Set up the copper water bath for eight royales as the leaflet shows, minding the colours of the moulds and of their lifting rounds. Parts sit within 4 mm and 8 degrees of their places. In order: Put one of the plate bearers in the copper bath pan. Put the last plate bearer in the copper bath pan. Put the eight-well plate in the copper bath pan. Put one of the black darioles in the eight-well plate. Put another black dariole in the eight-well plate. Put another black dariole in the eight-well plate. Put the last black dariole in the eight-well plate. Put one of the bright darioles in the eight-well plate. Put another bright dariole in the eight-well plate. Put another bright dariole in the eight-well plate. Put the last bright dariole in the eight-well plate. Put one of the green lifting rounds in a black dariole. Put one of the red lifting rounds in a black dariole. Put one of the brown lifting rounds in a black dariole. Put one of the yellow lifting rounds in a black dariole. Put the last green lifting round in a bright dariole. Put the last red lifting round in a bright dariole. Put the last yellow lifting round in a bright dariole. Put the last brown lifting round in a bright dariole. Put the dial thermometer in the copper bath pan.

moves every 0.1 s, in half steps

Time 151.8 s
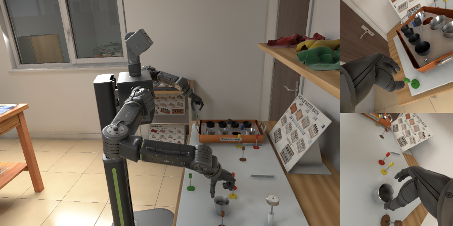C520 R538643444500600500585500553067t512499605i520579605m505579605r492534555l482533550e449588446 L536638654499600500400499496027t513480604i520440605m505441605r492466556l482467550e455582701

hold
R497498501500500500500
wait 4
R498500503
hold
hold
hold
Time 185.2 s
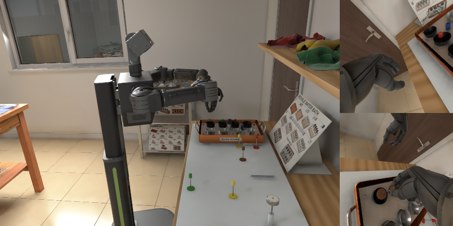C520 R554632628500600499585500553006t513530605i521550605m505550606r492536548l482534544e539575540 L572629670500600500400500496027t512481605i520441605m506441606r492466555l482467550e478583696

R500502500t500506498i499497499m500495497
Rm500496498r500499501
Rt500507498l501500501
Rt500508498
hold
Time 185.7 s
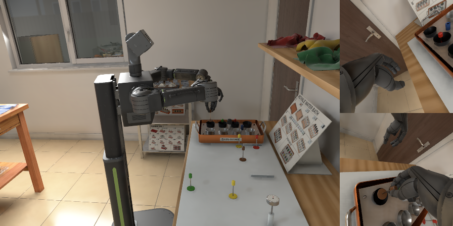C520 R555632628500600499585500553007t513530605i520550605m505549605r492535549l482534545e538576540 L572629670500600499400500496027t512481605i520441605m506441606r492466555l482467550e478583696

hold
Ri499497499
hold
R499498494
R500498493t500509497
hold
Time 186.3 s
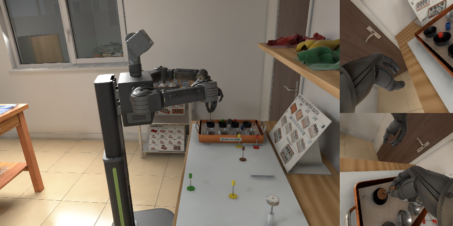C520 R555632628500600500585500553007t513530605i520550605m505549605r492535549l482534545e539576540 L572629670500600499400500496027t512481605i520441605m506441606r492466555l482467550e478583696

Rl500500499
Ri499496499m500495498
hold
Rr500501499
R497504498
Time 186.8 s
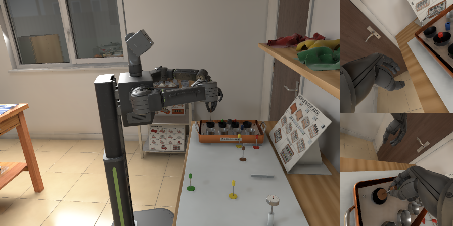C520 R555632628500600500585500553007t513530605i520550605m505549605r492535549l482534544e539576540 L572629670500600499400500496027t512481605i520441605m506441606r492466555l482467550e478583696

R495516497498500499500
R495536497
R495560497
R497570498499500497500e496560507
R497568498e494562508
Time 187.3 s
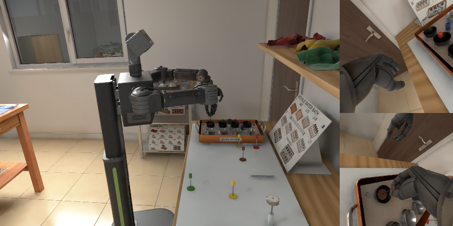C520 R554640628501600499585500553007t513530605i520550605m505549605r492536548l482534544e538581540 L572629670500600500400500496027t512481605i520441605m506441606r492466555l482467550e478583696

R498552496t500505499i500498499m500497499
R497536498t500501500i500499500m500499500
R497518498500500500500t500499500i500501500m500501500
R497508498t500499500i500502500m500502500
Rt500498500i500503500m500503500
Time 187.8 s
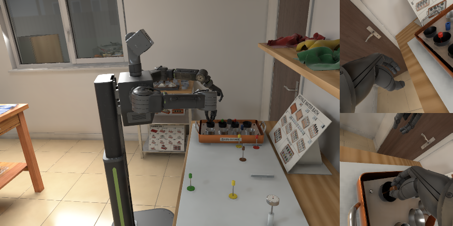C520 R554647628501600498585500553010t513528605i520551605m505551606r492536548l482534544e538587541 L572629670500600499400500496027t512481605i520441605m506441606r492466555l482467550e478583696

Rt500497500i500503500m500503500
R499492497t500491499i500508500m500508499r500499502l500500501
R499480497i500506500m500506499r500499504
R499456494t500497500i500501500m500501500r500500503l500499504 L498498492
R497426486500496500500t500497500i500502500m500502500r500500503 L501498481
